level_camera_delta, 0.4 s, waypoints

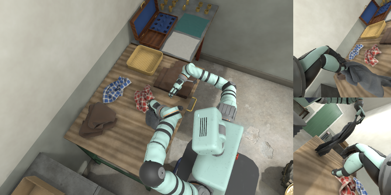R 115 1222 722, -38 82 -43, -55 -57 -61, 49, tips 13 9 104, 17 70 105, 4 70 105. L -15 1004 512, -17 97 18, 65 25 -71, 0, tips 10 -31 105, 18 -42 105, 1 -41 105. Base. Camera 2148, -4 86 50, 100 5 0

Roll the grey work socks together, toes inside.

R500500500500501501501t500500500i500500500m500500500 L529461549503481503500t507464480i497523487m503509494 B500500500
